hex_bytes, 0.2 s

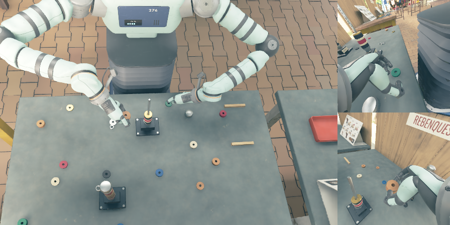R -59 889 403, 42 89 18, 40 0 -92, 17, tips 14 18 91, 14 58 92, 5 38 53. L 138 1104 600, -20 88 42, 90 0 43, 28, tips 13 -11 90, 13 -67 92, 5 -36 62. Base. Camera 1142, 9 90 43, 100 -10 0

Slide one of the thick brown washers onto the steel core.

9EA7708498A48096E5FB7800800800800800800800800800800800800800800800A4A800800800800800800800800800800800800
